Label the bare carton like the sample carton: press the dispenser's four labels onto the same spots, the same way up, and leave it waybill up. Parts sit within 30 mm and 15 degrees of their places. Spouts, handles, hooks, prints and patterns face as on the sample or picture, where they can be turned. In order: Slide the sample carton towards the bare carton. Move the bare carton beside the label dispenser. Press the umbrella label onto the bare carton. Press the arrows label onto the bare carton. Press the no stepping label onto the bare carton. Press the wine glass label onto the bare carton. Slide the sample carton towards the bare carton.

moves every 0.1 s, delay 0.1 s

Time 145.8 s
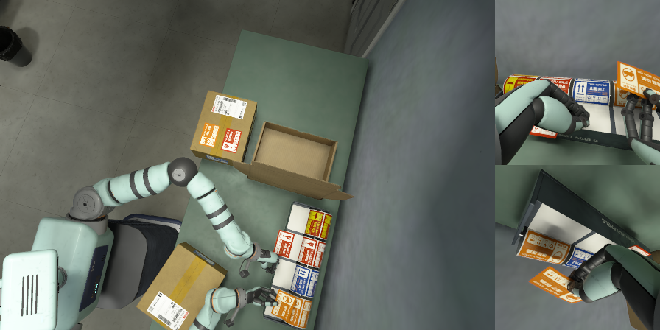C579 R524774185593481469533578553000t511535603i518542605m504546606e429753132 L518777211512576436404492473000t512466604i518458605m503459605e447722291

R499489484519475483500i499494498 L457487490498486511500
R490489486515470490500 L454489488498485511500
R482491488511467497500 L452491488498484511500
R474491492506467504500 L452492488498484511500
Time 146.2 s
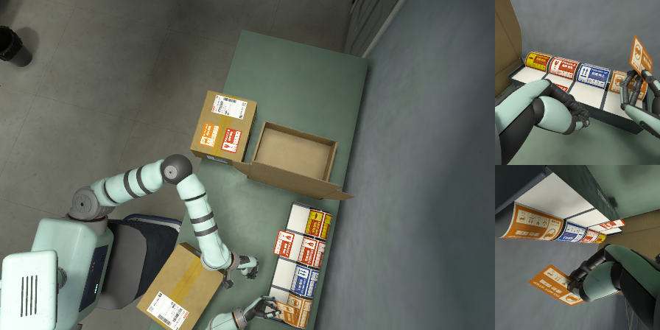C579 R525769180593466489528551581000t511536603i517542605m503546606e420763118 L502772208514575435413478456000t512465604i519458605m503459605e445714290

R468491495501467511500 L453494488497484511500
R464489498497469517500 L454494489497485511500
R462489500494473522500 L455495490498485511500
R463490501490477526500 L458496490499485511500
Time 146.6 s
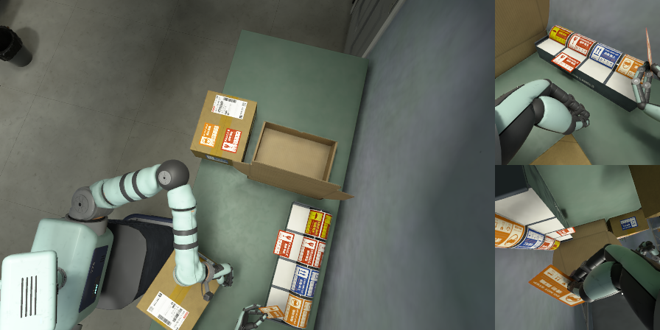C579 R511765179590480538474545586000t511536603i517542606m503546606e414755105 L480768202519574436433462436000t512465604i519458605m503459605e444708285

R464490502487481528500 L460497491498486511500
R467490502484485529500 L461497491498487510500i499503499
R469489502482489529500 L463498492498487510500
R470488503480493530500 L465499493498487510500
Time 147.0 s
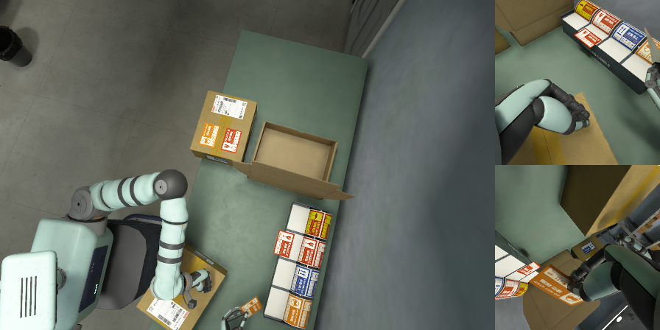C579 R495764180575524562435539565000t511536603i517542606m503546606e414731104 L462767197522575438455451425000t512465604i519458605m503459605e444704277

R471489505478495530500 L466500493498488509500
R472489508477498528500 L467502493498489509500
R471490512475501527500 L468503494498489510500
R469492517474504526500 L469505494498489510500
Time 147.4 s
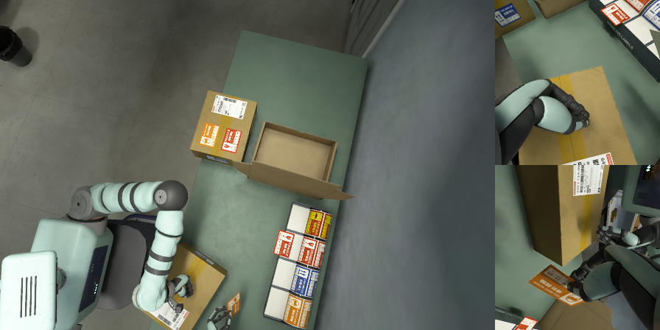C579 R481761181550570551416524549000t511536603i517542606m503546606e417713114 L448768194524576440477444420000t512465604i518458605m503459605e445705269

R468495521474505524500 L471507495498489510500
R467501527475506521500 L474508495499490510500
R467505530477507518500 L477510496499491509500
R473506525482506513500 L483508497499494506500
